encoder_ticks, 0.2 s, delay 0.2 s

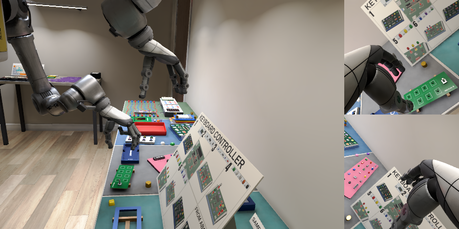R joints 84 58 -82 107 -119 51 -125, 622 -99 355, 5 3 -100, 91 41 6, 104, tips 9 -10 133, 25 112 135, 7 113 135, -11 113 131. L joints 10 12 -50 112 -15 -82 49, 500 33 126, 5 0 -100, -99 10 -5, 65, tips 12 -10 134, 26 -92 136, 6 -92 135, -11 -43 71. Torso joints 905. Base. Camera 564 -753 480, 14 95 -28, 99 -13 6
3002,2711,1110,3260,694,2629,629,104,9,-10,133,25,112,135,7,113,135,-11,113,131,2162,2184,1475,3324,1879,1113,2606,65,12,-10,134,26,-92,136,6,-92,135,-11,-43,71,905,0,0,2048

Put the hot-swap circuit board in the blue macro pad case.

3002,2711,1110,3260,694,2629,629,104,9,-10,133,25,112,135,7,113,135,-11,113,131,2176,2195,1421,3172,1880,1240,2693,65,12,-10,134,26,-92,135,6,-92,135,-11,-43,71,905,0,0,2048
